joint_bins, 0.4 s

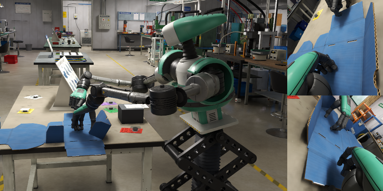R joints 52 54 -29 87 100 -71 -65, 579 -256 21, 19 17 -97, 25 94 21, 31, tips 16 15 108, 16 78 107, 6 44 74, -10 40 66, -21 39 60. L joints 95 36 -88 96 78 -50 7, 564 0 17, 1 0 -100, -57 82 -1, 63, tips 14 -6 124, 21 -82 125, 4 -84 125, -13 -86 122, -27 -88 109. Torso joints 155. Base. Camera 705 1524 494, -25 -95 -20, -97 25 3

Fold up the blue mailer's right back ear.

122 127 142 133 147 132 128 68 129 129 127 128 128 128 128 128 128 128 128 128 128 128 128 128 128 128 128 128 128 128 160 128 128 128 128 128 128 128 128 128 128 128 128 128 128 128 128 128 128 128
